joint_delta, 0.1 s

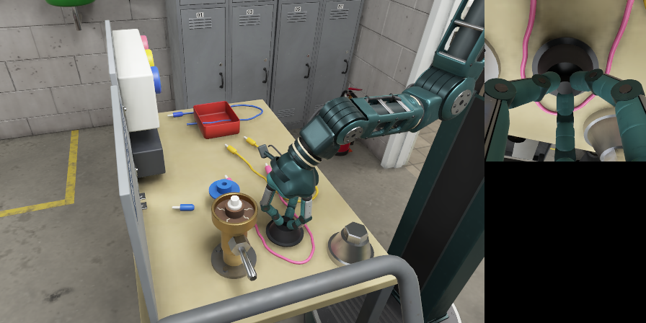R joints -6 6 92 -16 -61 -155, 482 16 49, 1 0 -100, -96 28 -1, 11, tips 0 -15 152, 12 7 152, -11 6 152. Torso joints 817. Camera 782 454 583, -32 -73 -60, -92 39 3

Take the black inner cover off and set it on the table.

R500500498500502500507t500495500i503502500m497502500
